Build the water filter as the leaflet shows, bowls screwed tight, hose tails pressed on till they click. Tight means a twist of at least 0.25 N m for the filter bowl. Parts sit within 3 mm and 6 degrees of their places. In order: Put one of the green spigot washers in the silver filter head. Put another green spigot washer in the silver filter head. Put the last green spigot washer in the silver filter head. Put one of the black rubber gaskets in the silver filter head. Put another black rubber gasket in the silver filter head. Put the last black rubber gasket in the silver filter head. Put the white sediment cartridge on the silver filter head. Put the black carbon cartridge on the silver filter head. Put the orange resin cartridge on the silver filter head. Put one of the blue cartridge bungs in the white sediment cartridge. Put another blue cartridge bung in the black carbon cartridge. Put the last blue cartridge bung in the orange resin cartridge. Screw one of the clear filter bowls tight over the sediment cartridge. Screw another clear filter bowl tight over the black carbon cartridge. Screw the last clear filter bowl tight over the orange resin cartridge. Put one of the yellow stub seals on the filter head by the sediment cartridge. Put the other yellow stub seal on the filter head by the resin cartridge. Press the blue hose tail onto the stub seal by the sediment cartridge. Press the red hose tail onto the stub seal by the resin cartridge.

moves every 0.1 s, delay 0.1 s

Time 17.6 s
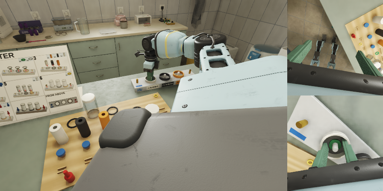C540 R508619428500600500531500595033e555551368 L425552266500600500533500594110e416530198 E430540

hold
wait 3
R500490500
R499479498
R495472488500502500500
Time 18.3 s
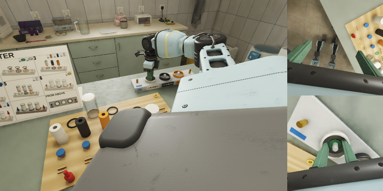C540 R508616428500600500531500595033e556550368 L425552266500600500533500594110e416530198 E430540

R491471475500503500500
R487479463500506500500e520493493
R483489454500509500508e519496493
R482495450500511500500
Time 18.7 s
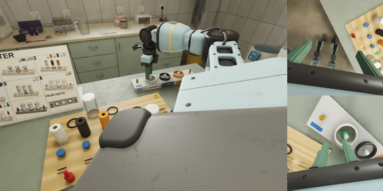C540 R504606415500600501538499593033e564546365 L426551266500600500533500594110e416529198 E430540

R482496450499512500500
R481499449499512500500
R481498450499512500500
R481498449499512500500
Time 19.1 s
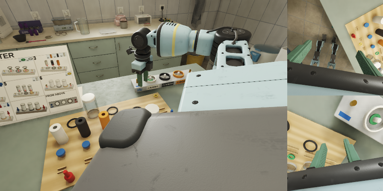C540 R496604392500600501553499585041e567544363 L426552266500600500533500594110e416530198 E430540

R481497449499511500500
R481496449499511501500
R481495449500512501500
R482493449500512500500
